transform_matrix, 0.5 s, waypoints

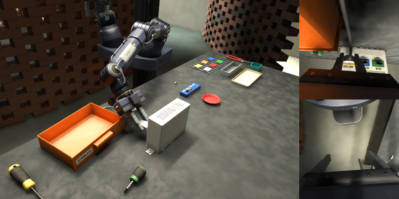R 377 3 309, 0 0 -100, 0 100 0, 110. L 721 484 55, 16 75 -65, -98 21 0, 30. Camera 1270 769 566, -75 -37 -54, -48 88 6
right matrix: -1.000 0.000 -0.001 0.377 0.000 1.000 -0.001 0.003 0.001 -0.001 -1.000 0.309; gripper: 0.110
left matrix: -0.135 -0.978 0.157 0.721 -0.631 0.207 0.748 0.484 -0.764 0.002 -0.645 0.055; gripper: 0.030

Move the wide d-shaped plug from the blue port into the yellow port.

right matrix: -1.000 -0.001 -0.001 0.377 -0.001 1.000 -0.001 0.003 0.001 -0.001 -1.000 0.309
left matrix: -0.133 -0.978 0.159 0.722 -0.630 0.207 0.748 0.488 -0.765 -0.001 -0.644 0.056; gripper: 0.000
